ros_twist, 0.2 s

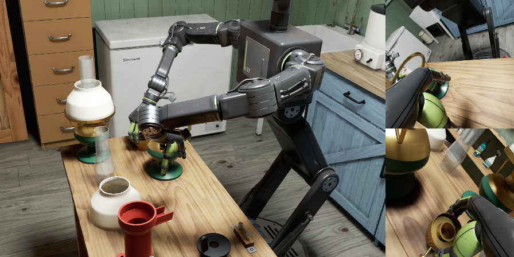R 452 -236 55, -1 2 -100, 89 46 0, 66, tips 15 5 125, 24 86 125, 7 86 125, -10 40 59, -21 40 53. L 481 197 198, 0 0 -100, 76 65 0, 96, tips 15 12 123, 24 -104 125, 7 -106 126, -10 -40 66, -21 -39 60. Base. Camera 879 1259 939, -35 -81 -48, -92 38 4

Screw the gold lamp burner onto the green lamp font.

right_twist: {linear: {x: 0.000, y: -0.003, z: 0.013}, angular: {x: 0.00, y: 0.00, z: 0.00}}
right_gripper: {position: 0.051}
right_thumb: {thumb_x: 0.000, thumb_y: 0.000, thumb_z: 0.000}
right_index: {index_x: 0.000, index_y: 0.000, index_z: 0.000}
right_middle: {middle_x: 0.000, middle_y: 0.000, middle_z: 0.000}
right_ring: {ring_x: 0.000, ring_y: 0.004, ring_z: -0.011}
right_little: {little_x: -0.002, little_y: 0.004, little_z: -0.006}
left_twist: {linear: {x: 0.000, y: 0.000, z: 0.000}, angular: {x: 0.00, y: 0.00, z: 0.00}}
left_gripper: {position: 0.096}
left_thumb: {thumb_x: 0.000, thumb_y: 0.000, thumb_z: 0.000}
left_index: {index_x: 0.000, index_y: 0.000, index_z: 0.000}
left_middle: {middle_x: 0.000, middle_y: 0.000, middle_z: 0.000}
left_ring: {ring_x: 0.000, ring_y: 0.000, ring_z: 0.000}
left_little: {little_x: 0.000, little_y: 0.000, little_z: 0.000}
cmd_vel: {linear: {x: 0.000, y: 0.000}, angular: {z: 0.00}}
